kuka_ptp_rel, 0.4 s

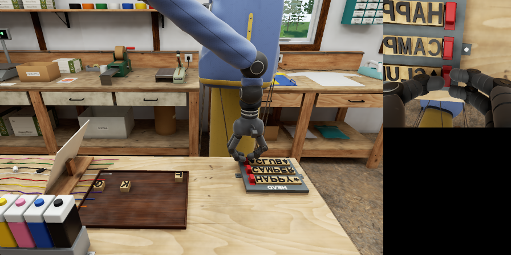R joints 105 5 -124 116 -53 -3 -87, 569 102 43, 3 4 -100, 24 -97 -3, 6, tips 0 -15 159, 15 13 161, -15 13 161. Torso joints 722. Base. Camera 1360 93 554, -87 -23 -44, -25 97 0

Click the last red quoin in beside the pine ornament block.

PTP_REL {A1 -0.65, A2 -0.17, A3 -0.34, A4 -0.40, A5 0.18, A6 -0.47, A7 -0.26}
GRIP(0.0)
SET_thumb({thumb_x 0.0, thumb_y 3.5, thumb_z -2.4})
SET_index({index_x 0.0, index_y -2.0, index_z -1.5})
SET_middle({middle_x 0.0, middle_y -3.1, middle_z -1.2})
